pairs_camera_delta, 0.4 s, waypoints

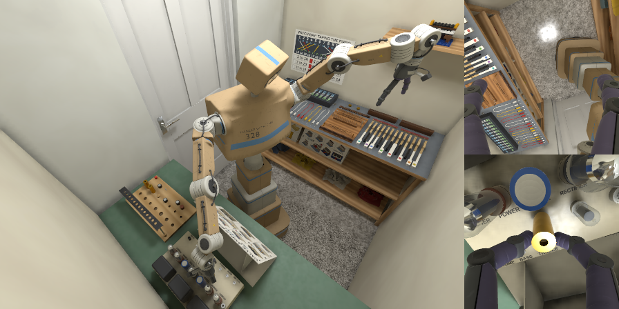R -97 537 1018, 6 65 76, -44 -66 60, 19, tips 0 -16 145, 0 20 145. L 665 -240 929, 7 66 74, -88 39 -26, 126, tips 0 75 146, 0 -74 147. Base. Camera 1227, -7 -66 -74

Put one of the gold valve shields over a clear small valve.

R: position x=-1 y=+1 z=+1 rotation rx=+0.1 ry=-0.1 rz=-0.1 grip=+7 thumb thumb_x=+0 thumb_y=-4 thumb_z=+1 index index_x=+0 index_y=+4 index_z=+0 | L: position x=+0 y=+0 z=+0 | base forward=+0 left=+0 turn_left=+0.0
